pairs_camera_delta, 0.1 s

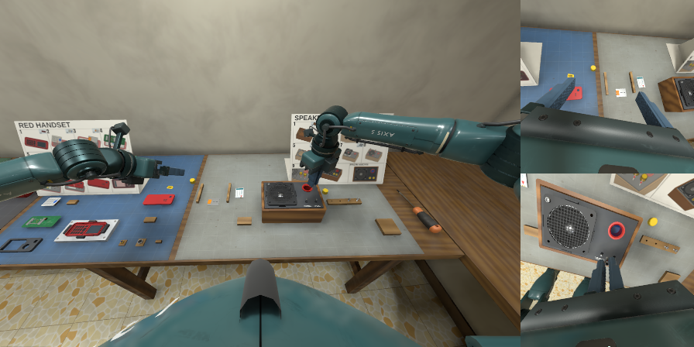R 172 26 563, -1 73 68, 85 -35 39, 8. L -297 -13 531, 19 6 98, 97 15 -20, 110. Base. Head 0 43. Camera 571, 0 -73 -68

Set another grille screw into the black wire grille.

R: position x=-51 y=+13 z=-7 rotation rx=+0.1 ry=-3.6 rz=-3.4 grip=-7 | L: position x=+0 y=+0 z=+0
